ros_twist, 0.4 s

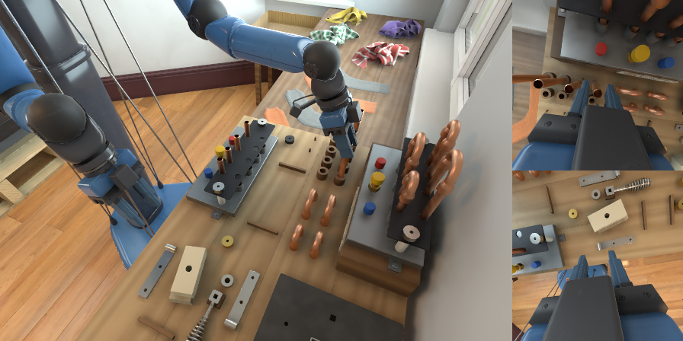R 387 -281 148, 38 0 -93, 0 -100 0, 40. L 714 66 132, 43 0 -90, 1 -100 0, 32. Base. Camera 736 -473 628, -30 59 -75, 91 42 -3

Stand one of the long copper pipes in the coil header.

right_twist: {linear: {x: 0.000, y: 0.000, z: 0.000}, angular: {x: 0.00, y: 0.00, z: 0.00}}
right_gripper: {position: 0.040}
left_twist: {linear: {x: 0.000, y: 0.000, z: 0.000}, angular: {x: 0.00, y: 0.00, z: 0.00}}
left_gripper: {position: 0.000}
cmd_vel: {linear: {x: 0.000, y: 0.000}, angular: {z: 0.000}}
